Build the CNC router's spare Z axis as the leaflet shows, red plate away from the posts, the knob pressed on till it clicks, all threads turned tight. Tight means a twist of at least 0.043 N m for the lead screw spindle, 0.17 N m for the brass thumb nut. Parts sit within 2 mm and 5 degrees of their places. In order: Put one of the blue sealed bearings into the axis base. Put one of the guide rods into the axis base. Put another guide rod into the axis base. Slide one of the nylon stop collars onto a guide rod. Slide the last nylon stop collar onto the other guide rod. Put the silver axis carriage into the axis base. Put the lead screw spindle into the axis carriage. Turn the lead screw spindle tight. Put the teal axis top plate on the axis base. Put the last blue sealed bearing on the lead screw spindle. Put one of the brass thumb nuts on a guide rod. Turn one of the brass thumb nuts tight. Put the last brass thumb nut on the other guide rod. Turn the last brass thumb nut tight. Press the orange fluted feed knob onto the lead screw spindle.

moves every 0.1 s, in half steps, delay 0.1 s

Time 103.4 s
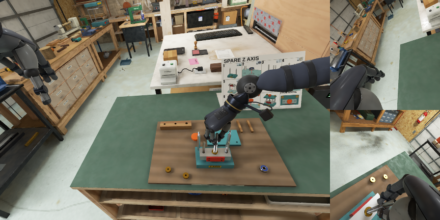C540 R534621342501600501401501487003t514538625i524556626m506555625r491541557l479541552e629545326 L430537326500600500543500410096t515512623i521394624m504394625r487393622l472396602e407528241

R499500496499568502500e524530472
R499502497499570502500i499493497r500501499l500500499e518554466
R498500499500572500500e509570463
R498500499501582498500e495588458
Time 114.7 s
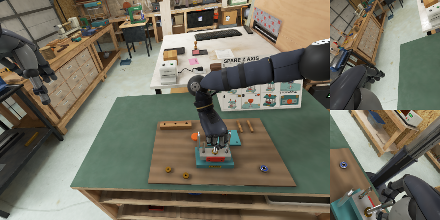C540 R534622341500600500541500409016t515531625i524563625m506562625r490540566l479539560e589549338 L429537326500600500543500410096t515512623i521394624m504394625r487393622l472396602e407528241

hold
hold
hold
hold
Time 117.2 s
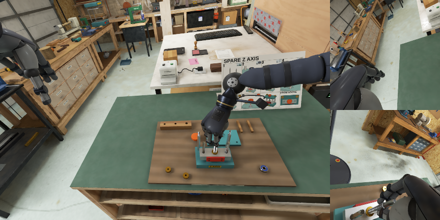C540 R534623342501600500415501447003t515538624i524557626m506555626r490540560l479539554e621548330 L429537326500600500543500410096t515512623i521394624m504394625r487393622l472396602e407528241

R501500496502586501500
R501500496502574501500m500495498r500501498l500501499
R499500496501568503500
R499500496499568502500e526522475
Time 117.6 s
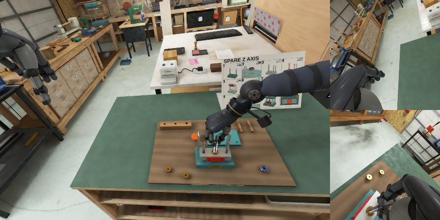C540 R534623342501600500400501502003t515538624i524557626m506555626r491541557l479540552e630545325 L429537326500600500543500410096t515512623i521394624m504394625r487393622l472396602e407528241

R499500496500568500500t501511497r499501499l500501499e522550465
R499500497502570501500e516568459
R498500499503578499500e503584454
R498500499503594499500r500502499l500501499
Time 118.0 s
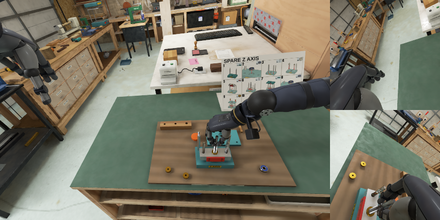C540 R534623341501600499415501553003t515538625i524556626m506554626r490541557l478541552e633559317 L430537327500600500543500410096t515512623i521394624m504394625r487393622l472396602e407528241

R498500499503604499500
R497500501502606501500
R497500501502594501500
R498500499501576498500
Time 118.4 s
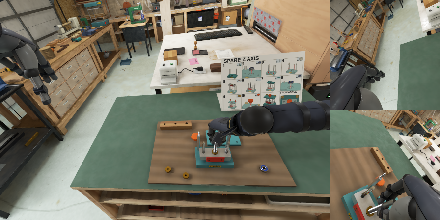C540 R534623341499600499473500596003t515538625i524556626m506555626r490543556l478542551e623575312 L429537327500600500543500410096t515512623i521394624m504394625r487393622l472396602e407528241

R499500497501552498500
R499498497501524498500
hold
Rt501508498i499495498m500497499
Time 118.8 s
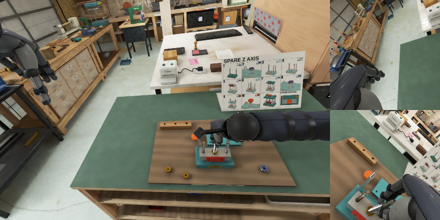C540 R534623341500600500496500600003t515538625i524557626m506555626r490543556l478542551e616580311 L429537327500600500543500410096t515512623i521394624m504394625r487393622l472396602e407527241

Rr500500501l500500501
hold
R500500500501496498500t501506498i499496499
R500500500500480500500t500502499i500499499m500499499
R500498500500456500500t500499500i500501500m500501500r500500499l500500499
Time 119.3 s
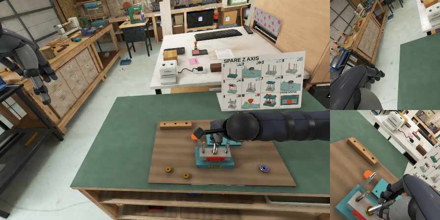C540 R534623341500600500493500600003t515537625i524557626m506555626r490543557l478542552e618579311 L429537326500600500543500410096t515512623i521394624m504394625r487393622l472396602e407527241

R500500500500430500500t500498500i500502500m500503500
R502500501500410500500t500497500i500503500m500504500
R503500499497402501500t500496500i500504500m500505500e562422517
R501500498497400501500t500494500i500506500m500507500r500500503l500500501
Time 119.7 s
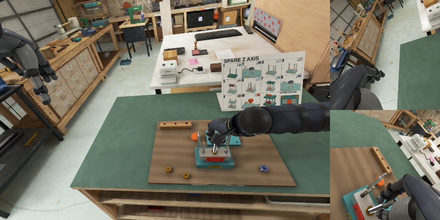C540 R534623341501600500442501581009t515535625i524560626m506558626r490543556l478542551e630567314 L430537326500600500543500410096t515512623i521394624m504394625r487393622l472396602e407528241

R500498500499408502500t500496500i500504500m500505500r500499504l501498505e526426528
R501498503499416502500i500501500r500498507l501498504e507430534
R501498503497422501500r500499504l501498505e493432540
R501500503497428501500t500501500m500499500r499501503l500500503e481450536
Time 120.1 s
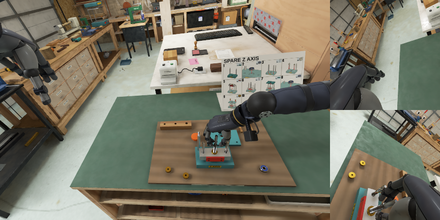C540 R534623341501600500404501527018t515530625i524564626m506564626r490541561l478540555e632552321 L429537326500600500543500410096t515512623i521394624m504394625r487393622l472396602e407528241

R502500505499432502500r500500502l500500503
R501500503499432502500r500500502
R500500500500424500500t500500499
R498498499500412500500r500499501l501500501
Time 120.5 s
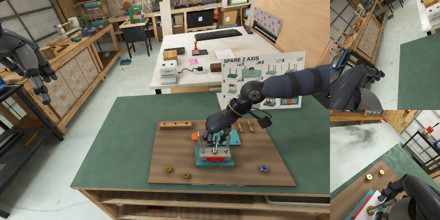C540 R535623342501600500403501476017t515531625i524563626m506563626r490541564l478540558e626550326 L430537326500600500543500410096t515512623i521394624m504394625r487393622l472396602e407528241

R496498499498402499500r500499501
R497500501498396499500e416510535
R497500501500394500500r500500501
R498500499500392500500r500500501
